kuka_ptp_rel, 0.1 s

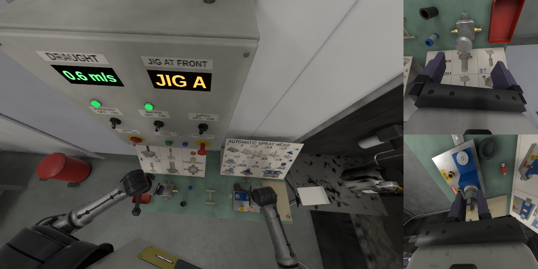R joints -7 25 -24 108 20 -90 113, 319 -234 123, 0 0 -100, 99 11 0, 24. L joints -25 40 -18 141 26 -100 41, 196 264 245, 0 0 -100, 0 100 0, 94. Torso joints 516. Base. Camera 219 20 938, 41 14 -90, 32 -95 0

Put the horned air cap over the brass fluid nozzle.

R: PTP_REL {A1 -0.04, A2 -0.04, A3 -0.03, A4 -0.25, A5 -0.07, A6 0.26, A7 -0.06}
R: GRIP(14.3)
